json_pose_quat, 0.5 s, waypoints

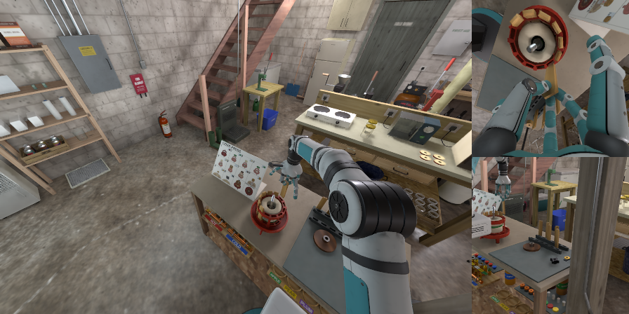R 589 392 309, 0 -1 -100, 94 -33 0, 8, tips 0 -11 147, 89 -29 145, 7 11 146, -7 10 146, -89 -29 145. Base. Camera 7 245 954, 57 49 -66, 65 -76 0
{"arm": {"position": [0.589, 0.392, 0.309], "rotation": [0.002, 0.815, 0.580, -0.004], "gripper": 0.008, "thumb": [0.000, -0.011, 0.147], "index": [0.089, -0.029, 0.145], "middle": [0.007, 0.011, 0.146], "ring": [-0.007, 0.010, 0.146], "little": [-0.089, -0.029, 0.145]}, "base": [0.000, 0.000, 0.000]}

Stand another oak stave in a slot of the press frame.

{"arm": {"position": [0.588, 0.392, 0.302], "rotation": [0.001, 0.815, 0.579, 0.000], "gripper": 0.000, "thumb": [0.000, 0.000, 0.141], "index": [0.090, -0.029, 0.145], "middle": [0.003, 0.003, 0.142], "ring": [-0.002, 0.002, 0.141], "little": [-0.090, -0.029, 0.145]}}
